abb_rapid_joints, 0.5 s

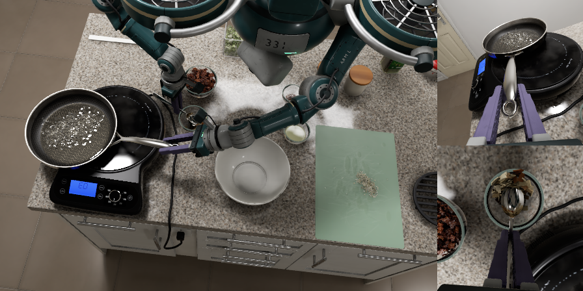R joints 70 86 -125 139 -140 56 2, 148 -268 50, 6 4 -100, 92 -40 4, 6. L joints 57 -15 -78 47 -83 35 -67, 332 -267 157, 1 -86 -51, -97 11 -20, 26. Torso joints 724. Camera 790 -113 1159, -43 -1 -90, -11 99 4
T_ROB_R: MoveAbsJ [70.3,86.2,-124.8,139.4,-140.2,55.8,2.5], vmax, fine, tool0;
T_ROB_R: g_MoveTo 6.2;
T_ROB_L: MoveAbsJ [56.9,-15.5,-78.1,47.3,-82.7,35.0,-67.3], vmax, fine, tool0;
T_ROB_L: g_MoveTo 25.5;
Set_torso [723.9];

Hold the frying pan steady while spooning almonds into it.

T_ROB_R: MoveAbsJ [61.7,99.6,-122.5,132.0,-133.8,28.1,-18.0], vmax, fine, tool0;
T_ROB_R: g_MoveTo 0.1;
T_ROB_L: MoveAbsJ [56.3,-15.8,-78.1,46.5,-82.9,33.8,-67.2], vmax, fine, tool0;
T_ROB_L: g_MoveTo 0.0;
Set_torso [727.0];
